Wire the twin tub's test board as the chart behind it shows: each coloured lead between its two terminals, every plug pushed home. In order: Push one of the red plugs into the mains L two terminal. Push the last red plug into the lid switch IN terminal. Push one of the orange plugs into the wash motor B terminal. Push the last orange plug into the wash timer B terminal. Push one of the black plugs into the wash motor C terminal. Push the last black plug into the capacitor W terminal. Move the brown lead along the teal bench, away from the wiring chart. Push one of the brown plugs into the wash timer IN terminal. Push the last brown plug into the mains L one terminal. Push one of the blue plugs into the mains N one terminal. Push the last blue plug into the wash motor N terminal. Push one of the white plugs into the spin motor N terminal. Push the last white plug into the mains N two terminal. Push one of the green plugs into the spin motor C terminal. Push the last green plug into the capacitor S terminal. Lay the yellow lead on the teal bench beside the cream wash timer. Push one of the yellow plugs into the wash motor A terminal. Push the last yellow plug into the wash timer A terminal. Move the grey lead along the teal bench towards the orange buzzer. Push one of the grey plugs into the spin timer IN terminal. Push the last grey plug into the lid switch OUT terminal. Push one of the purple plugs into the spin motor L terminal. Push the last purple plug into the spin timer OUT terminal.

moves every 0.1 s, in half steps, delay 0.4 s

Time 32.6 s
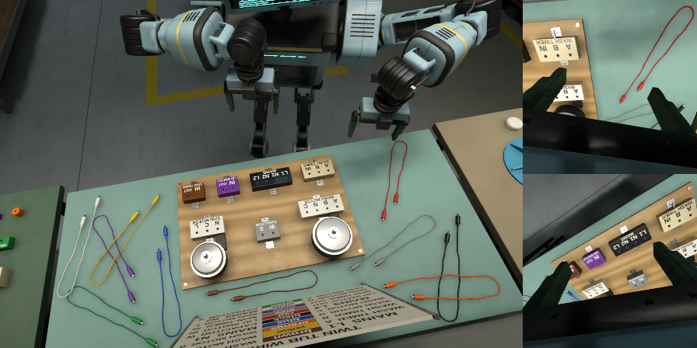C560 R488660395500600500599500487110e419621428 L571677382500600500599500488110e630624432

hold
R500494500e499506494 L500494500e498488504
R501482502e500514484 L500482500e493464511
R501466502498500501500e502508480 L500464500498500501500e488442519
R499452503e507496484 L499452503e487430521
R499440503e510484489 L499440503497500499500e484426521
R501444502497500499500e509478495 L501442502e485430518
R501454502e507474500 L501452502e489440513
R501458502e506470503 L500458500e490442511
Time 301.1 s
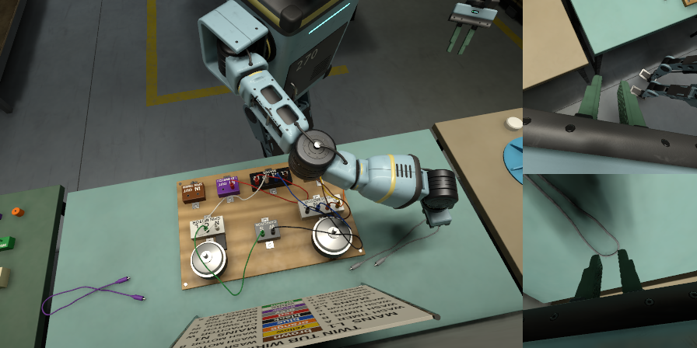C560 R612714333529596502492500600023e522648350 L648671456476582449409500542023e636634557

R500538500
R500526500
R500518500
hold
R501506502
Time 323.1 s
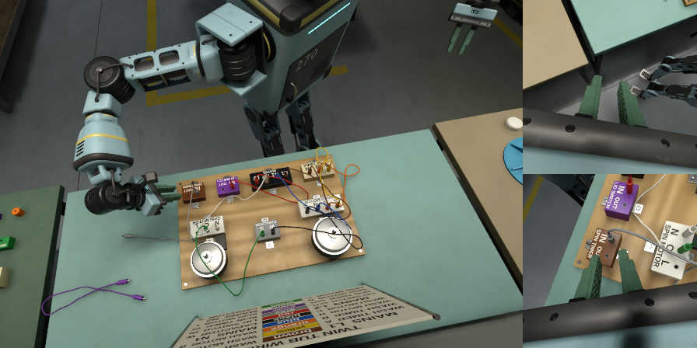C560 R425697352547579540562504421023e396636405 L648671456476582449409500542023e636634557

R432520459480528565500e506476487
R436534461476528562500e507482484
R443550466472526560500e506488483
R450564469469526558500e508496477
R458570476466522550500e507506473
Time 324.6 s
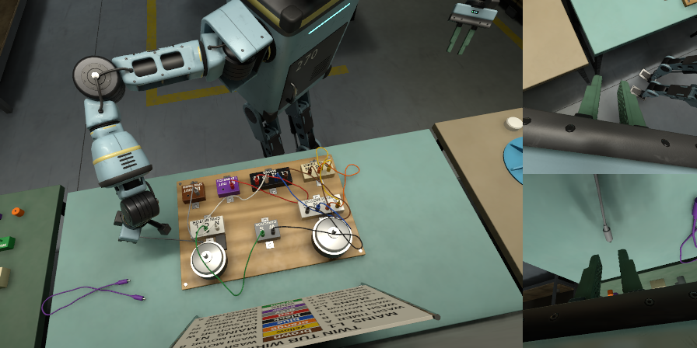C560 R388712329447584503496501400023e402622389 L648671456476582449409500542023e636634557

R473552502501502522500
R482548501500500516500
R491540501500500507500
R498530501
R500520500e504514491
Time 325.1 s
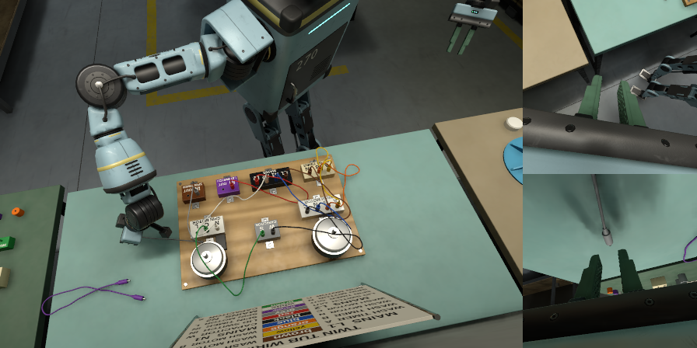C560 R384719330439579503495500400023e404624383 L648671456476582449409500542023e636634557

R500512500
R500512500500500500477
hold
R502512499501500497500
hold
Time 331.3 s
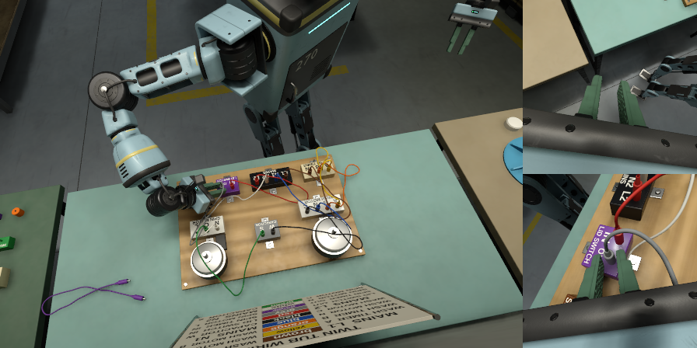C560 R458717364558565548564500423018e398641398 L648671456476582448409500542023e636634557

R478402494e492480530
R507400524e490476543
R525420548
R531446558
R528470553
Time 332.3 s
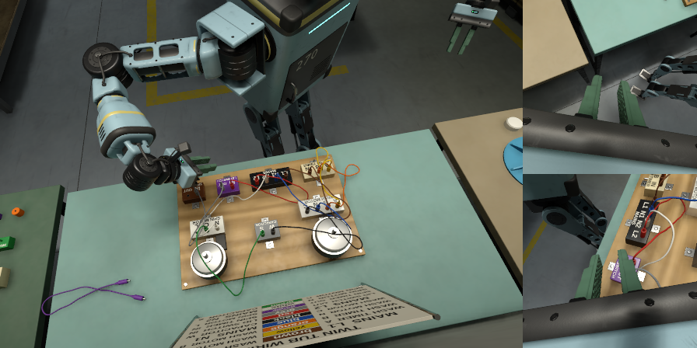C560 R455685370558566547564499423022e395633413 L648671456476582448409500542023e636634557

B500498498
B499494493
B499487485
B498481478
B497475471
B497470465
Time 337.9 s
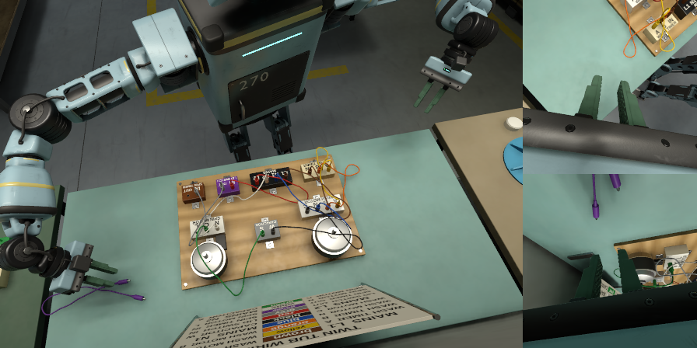C560 R393700291554584489503511599022e364635372 L607671400462582458426500567023e626634500

hold
R500500500
hold
hold
hold
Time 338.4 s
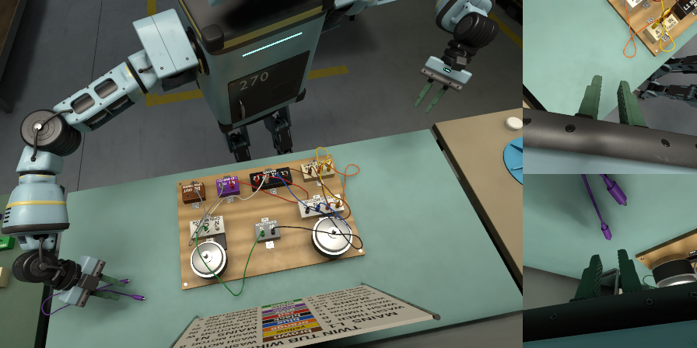C560 R393712286552585486527499596022e367641367 L607671400462582458426500567023e626634500

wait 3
R511518496499498494500
R521538492496496486500
R526552489495494480500
R526554489494492478500
R521550492495494484500
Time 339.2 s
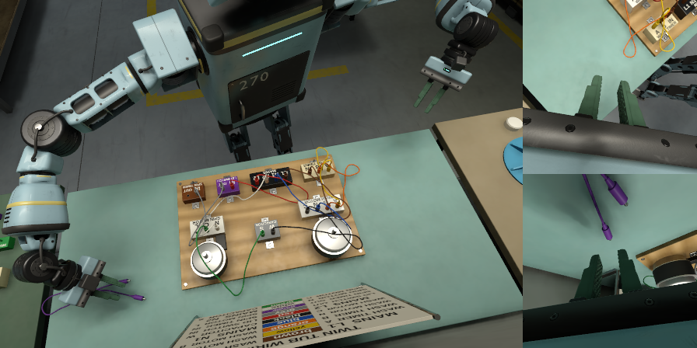C560 R393712286551585486527500596022e367641367 L607671400462582458426500567023e626634500

R510542497
R502532499499500498500
R500522500
R500512500
hold
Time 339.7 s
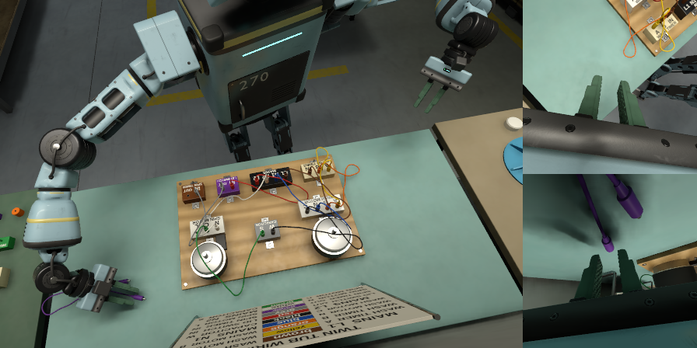C560 R399724284565575486521500598022e374651361 L607671400462582458426500567023e626634500

hold
R500508500501498502477
hold
R500508500499500503500
hold
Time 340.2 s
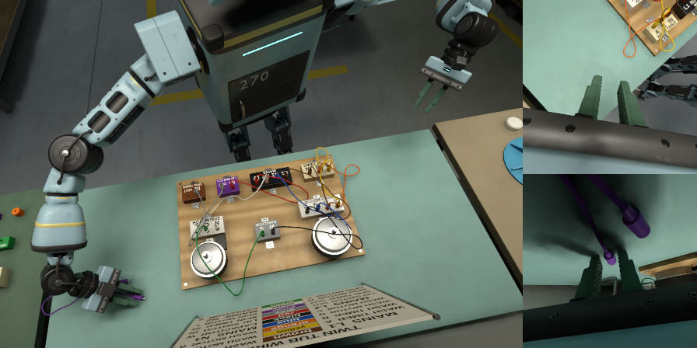C560 R399728284566574486522500598023e377654359 L608671400462582458426500567023e626634500

hold
hold
hold
hold
R505480504
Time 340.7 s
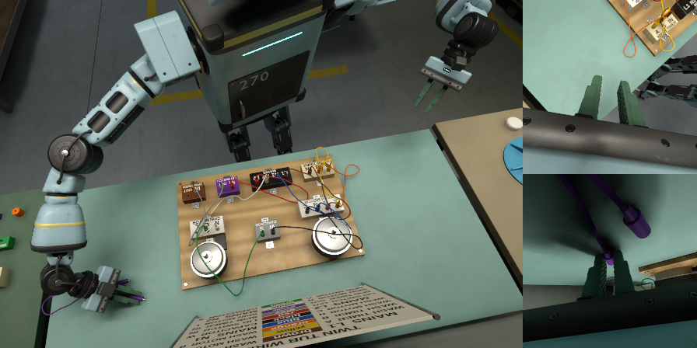C560 R399728284566574485521500598011e376654359 L607671400462582458426500567023e626634500

R507452508498496501500
R506422510481480504500
R509412516465464507500
R509412516456454507500
R510420513453450507500
R510428513452450509500
R512434516452452509500
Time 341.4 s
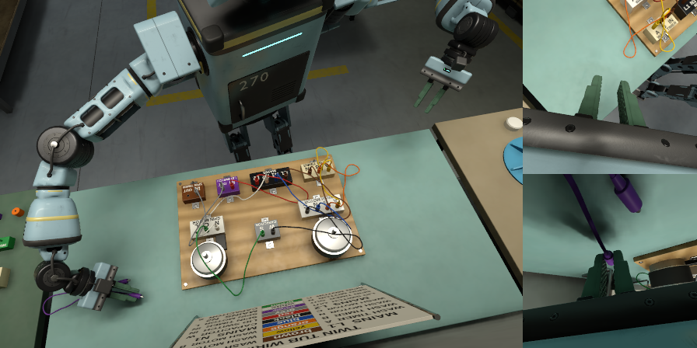C560 R400719285565574486515506599011e371647363 L607671400462582458426500567023e626634500

R518440522452452509500
R523450531452452509500
R527460538450452510500e478474538
R529470541450452510500e480478542
R532480544450452510500
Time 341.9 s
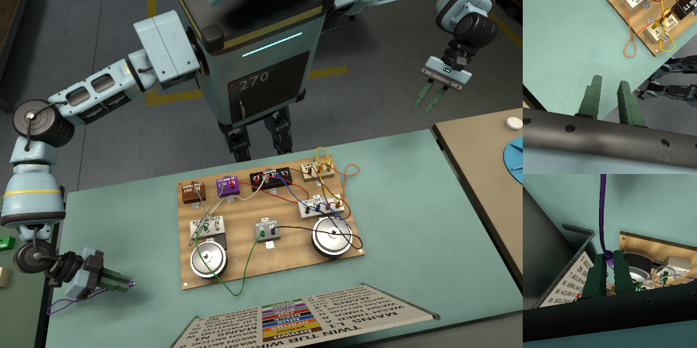C560 R403698289566573483471546584011e364636372 L607671400462582458426500567023e626634500

R533490548451452512500
R535496549451454512500
R535498549450454513500
R535500549450454513500
R535500549450452513500
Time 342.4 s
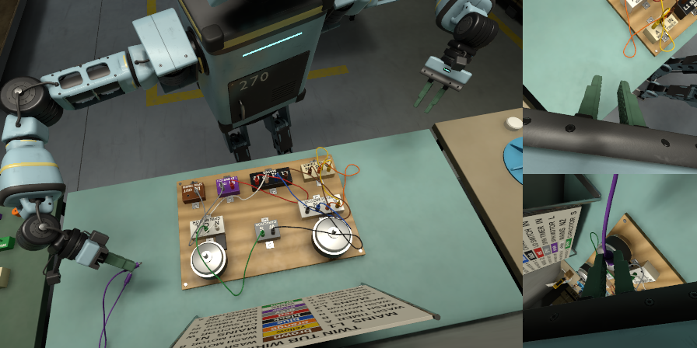C560 R410688299567571480437569535011e358628382 L607671400462582458426500567023e626634500

R536502551451452515500
R537504552451454515500
R538506554451454515500
R538510554451454515500
R539520556451454515500
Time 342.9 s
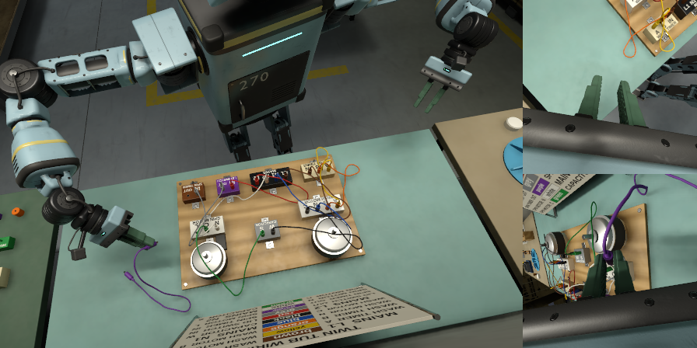C560 R420688312568569477427562472011e355624392 L607671400462582458426500567023e626634500

R540528557452456514500
R537536552457462514500e497510511
R532540544465470511500
R525538534479480508500
R518534527490490503500
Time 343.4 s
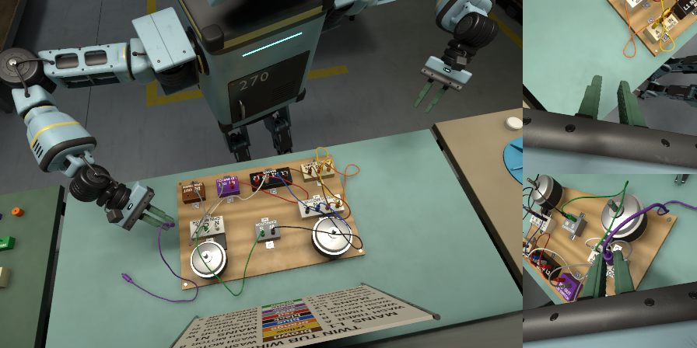C560 R430690326569568475444528422011e354622399 L607671400462582458426500567023e626634500

R511520515
hold
hold
hold
hold
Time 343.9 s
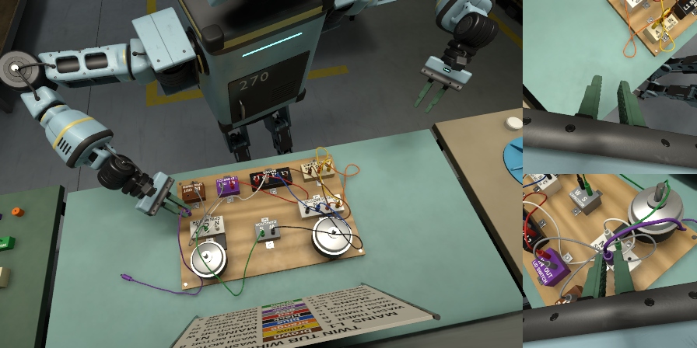C560 R438700337570567473464500407011e353624399 L607671400462582458426500567023e626634500

hold
R499506475
R500514449
R502528443
R502540455498500501500
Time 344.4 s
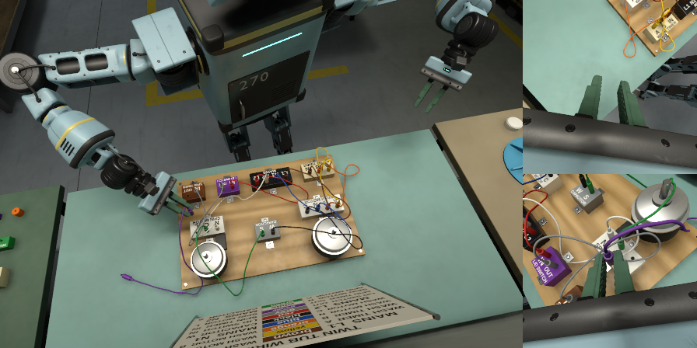C560 R439701338570567474464500407011e353624398 L607671400462582458426500567023e626634500

R501542474
R499540494
R498528501
R498520501
R500512500
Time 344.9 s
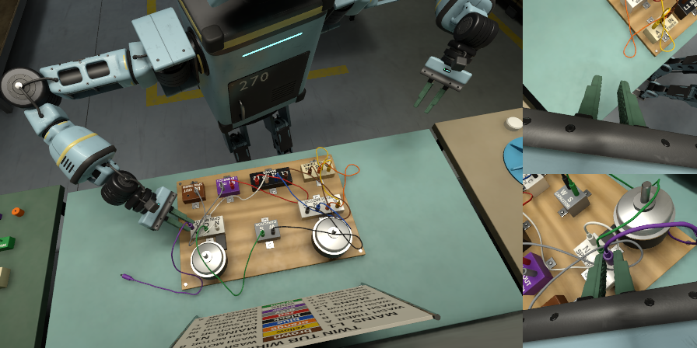C560 R439706327570567474464500407011e355629390 L607671400462582458426500567023e626634500

R500508500
R500504500
hold
hold
hold
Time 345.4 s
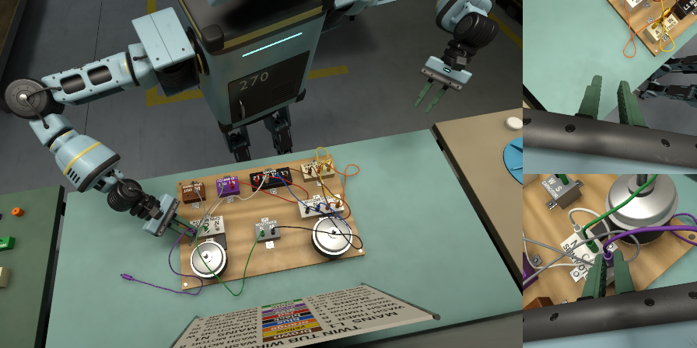C560 R439713327569567473464499407011e357632386 L607671400462582458426500567023e626634500

R500500500
R495500503
R487500505
R483500507
R484500509
R494496506
R507494500
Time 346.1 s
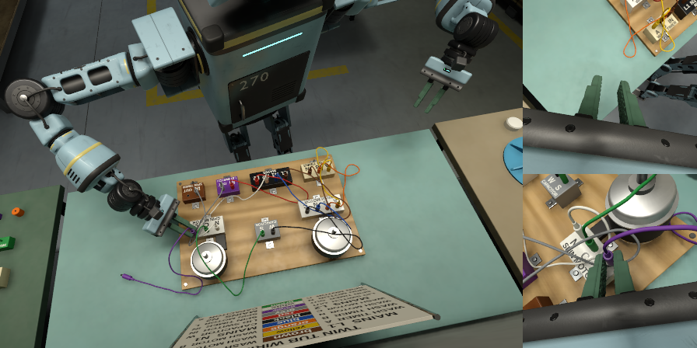C560 R438714327570567473464499407011e357632386 L607671400462582458426500567023e626634500

R518494499
R522498501
R514502501
R504508500
R499514498
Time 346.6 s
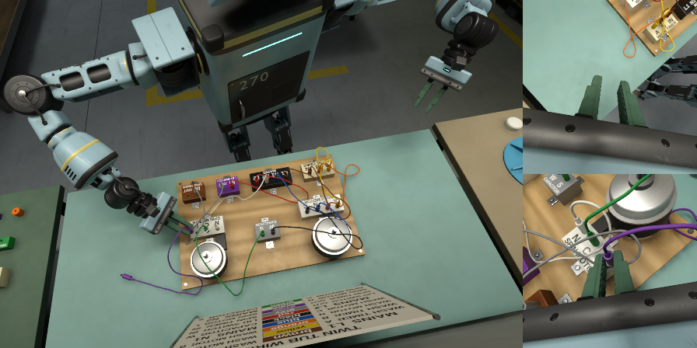C560 R437713328569567473464499407011e356631388 L607671400462582458426500567023e626634500

R500518500
R499516498
hold
hold
R497514499
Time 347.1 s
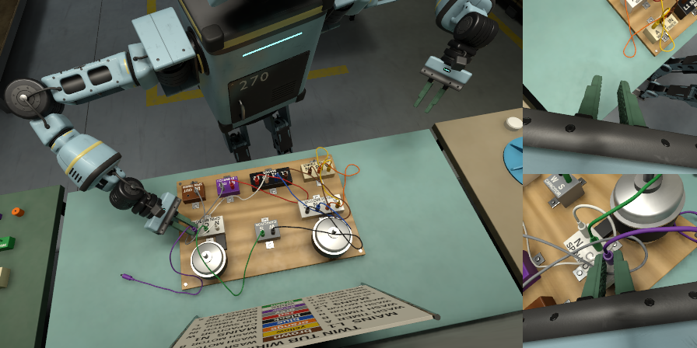C560 R440714328570566473465499406011e357632386 L607671400462582458426500567023e626634500

R498520501
R498524501
R498524501
hold
hold
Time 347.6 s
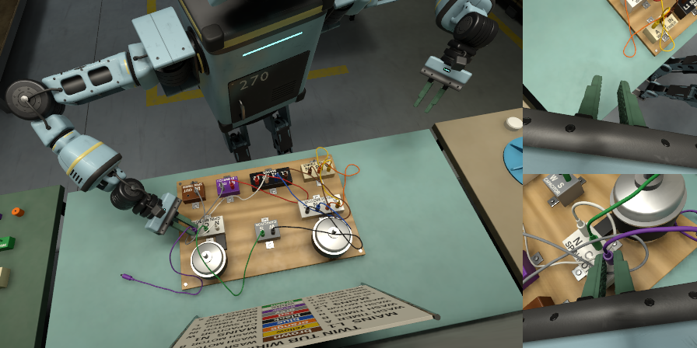C560 R440715328570566473464499407011e357632385 L607671400462582458426500567023e626634500

hold
hold
hold
R497510499
R497502499502500503510
R497500499501500502508
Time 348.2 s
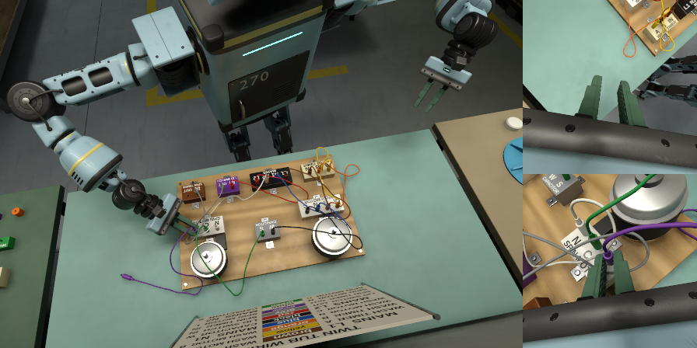C560 R440716328570565472464499407011e357633385 L607671400462582458426500567023e626634500

hold
hold
R497496502
R482480508
R464458514
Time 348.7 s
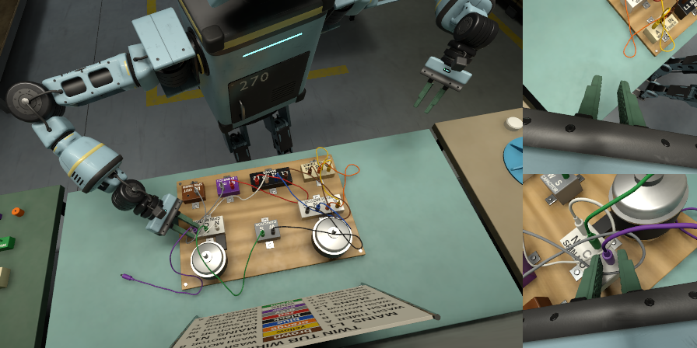C560 R440716328570566473464499407021e357633385 L607671400462582458426500567023e626634500

R447432517e477474583
R438416513501500502504e481472590
R445412493506498515500e490474559
R456418472510498529500e500478516
R454438453515498545500e506482471
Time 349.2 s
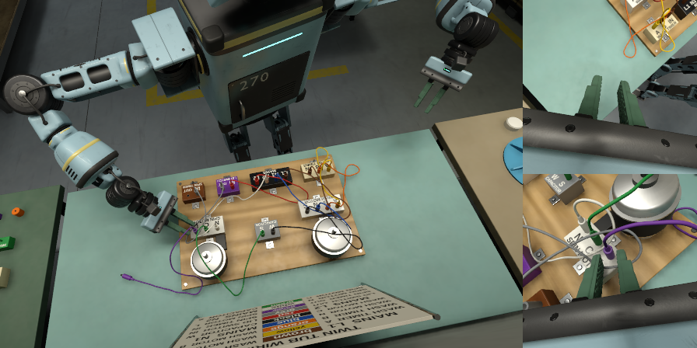C560 R436712330570566473464499407019e355630391 L607671400462582458426500567023e626634500

R443462438518498559500e514494432
R436482431520498567500
R436500433521498569500
R439512436521496569500
R441524439523496568500
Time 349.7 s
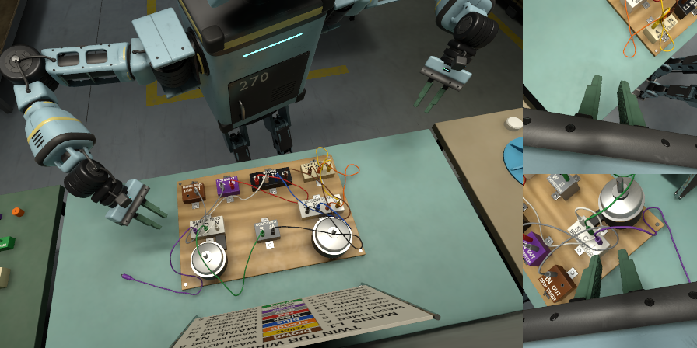C560 R421691326555581478465498406023e353624401 L607671400462582458426500567023e626634500

R446542443523496568500
R451560448523496568500
R461572458523496563500e574558413
R470576469521498552500
R479566475514498536500
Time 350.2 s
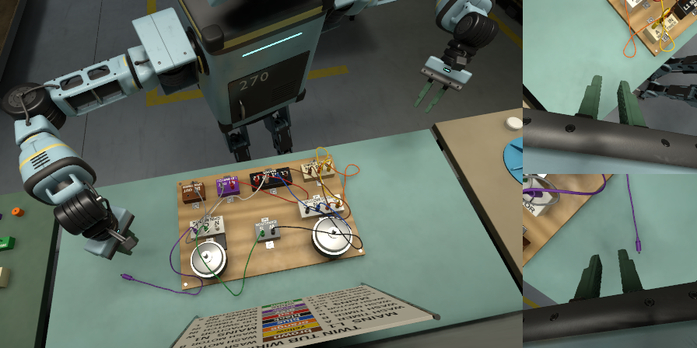C560 R404690309498600497469496405023e362632374 L607671400462582458426500567023e626634500

R485556483507498519500
R491538489
hold
hold
R501502502500498500500
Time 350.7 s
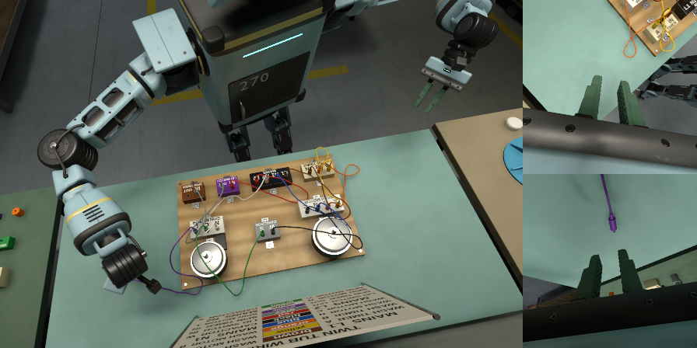C560 R394707298451586515472500404023e379646354 L607671400462582458426500567023e626634500

hold
R494512501502500503500
R486530504503504510500
R480548505505506516500
R475556505506506522500
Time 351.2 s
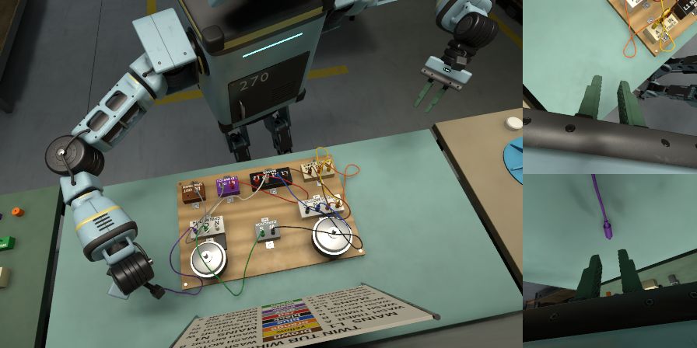C560 R393712297448584515472500404023e381648353 L607671400462582458426500567023e626634500

R481554507506504518500
R489546504503502510500
R494536501500502504500
R500526500
R502516499
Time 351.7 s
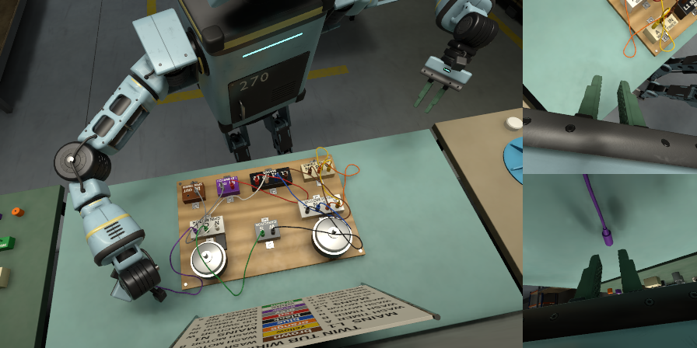C560 R388721298440578520469500405023e386653351 L607671400462582458426500567023e626634500

R502512499502498499477
hold
R500514500501500497500
hold
hold
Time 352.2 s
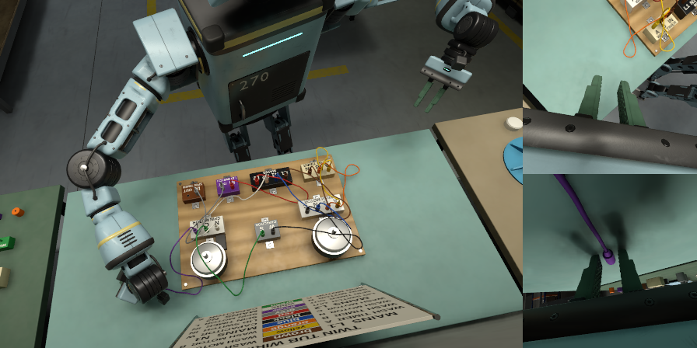C560 R387728299436574522467500405023e389657349 L608671400462582458426500567023e626634500

hold
R503508505
R503486510
R505456513501498495500
R505418513503498485500
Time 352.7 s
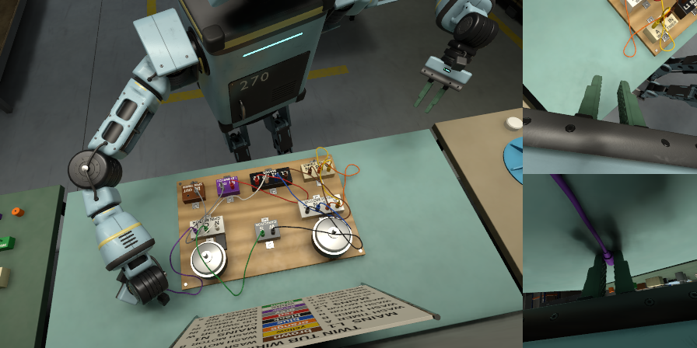C560 R387728298436574522467499405012e390657349 L608671400462582458426500567023e626634500

R510396517505498469500
R513388522507496457500
R516386528509494448500
R525398548508490442500
R537414571507488436500
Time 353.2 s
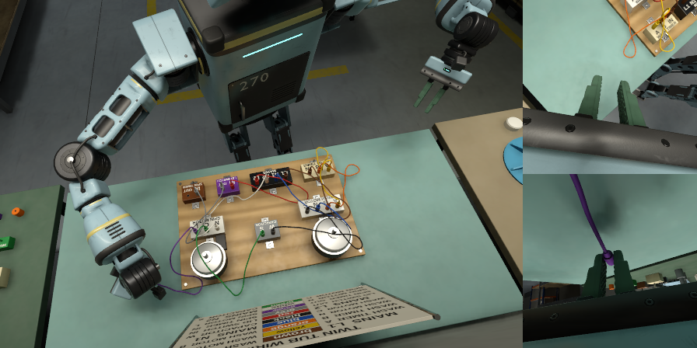C560 R388716301442579522469503405012e384652352 L607671400462582458426500567023e626634500

R548444590502488432500
R555472602501488430500
R561490608496488430500
R562498610494488430500e456450618
R562500610490490432500e465466622
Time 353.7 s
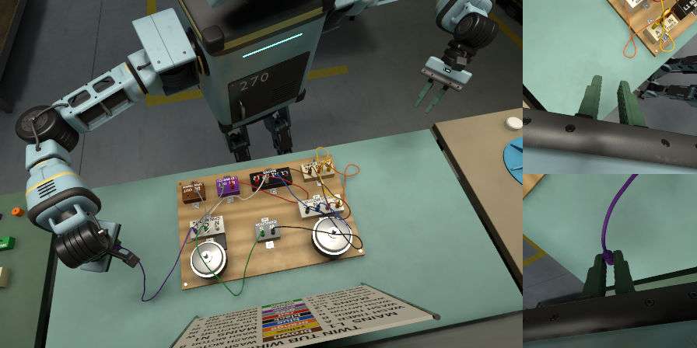C560 R395690313485596523484521403011e368637366 L607671400462582458426500567023e626634500

R560502611487492434500
R559516609487492438500
R556526600487494445500
R546538582486496457500
R535546563489498469500
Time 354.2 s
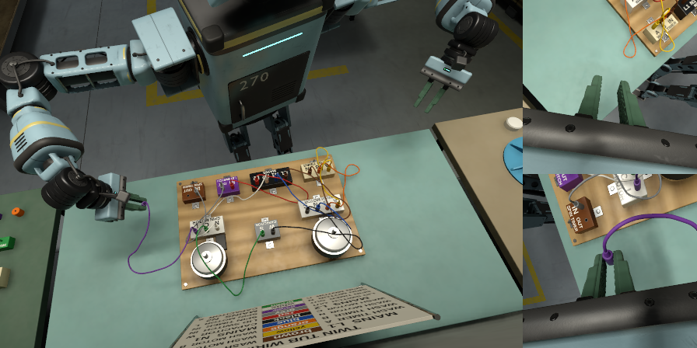C560 R411689342541589519508517402011e354623395 L607671400462582458426500567023e626634500

R523544544494498482500e498520524
R514534529498500492500
R507518517499500498500
hold
hold
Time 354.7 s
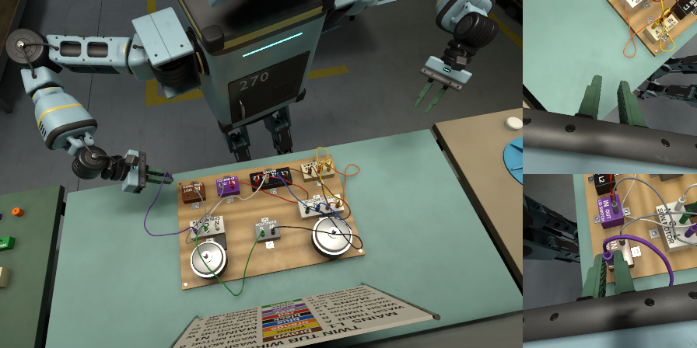C560 R423698365572568513516501401011e352623417 L607671400462582458426500567023e626634500

hold
hold
hold
R514508480
R526518462501500497500
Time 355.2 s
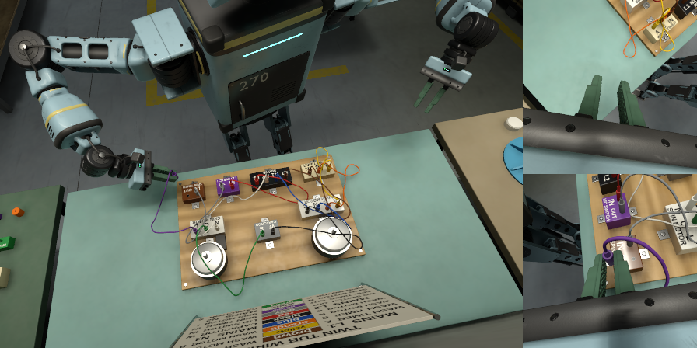C560 R424701368573567512517500401011e352625419 L607671400462582458426500567023e626634500

R529532458
R520544467
R512544484
R504538495
R500530500
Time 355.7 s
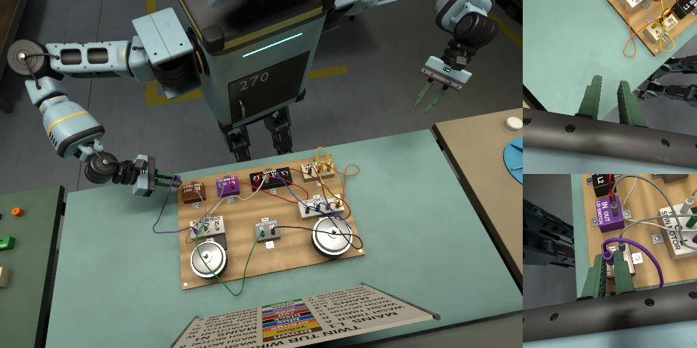C560 R427703364574566513517500401011e352627413 L607671400462582458426500567023e626634500

R500524500500500500500
R499522498
R500520500
hold
hold
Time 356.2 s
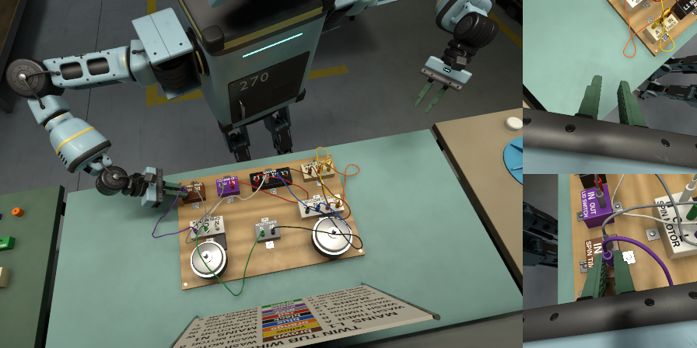C560 R430714360574566513517500401011e352631402 L607671400462582458426500567023e626634500

R500508500
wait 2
R499512498
R499518498
R499522498
R499518498
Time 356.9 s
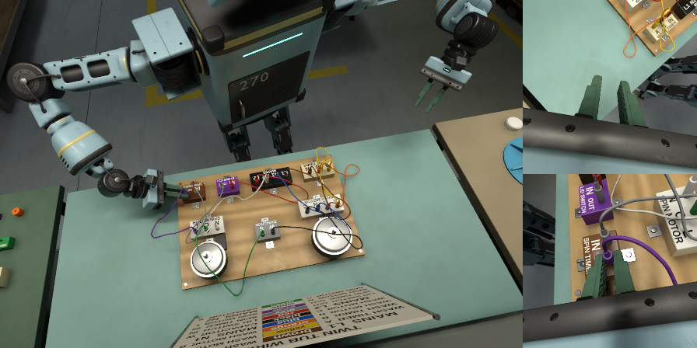C560 R430716360575565513517500401011e353632400 L607671400462582458426500567023e626634500

hold
hold
hold
hold
R499510498
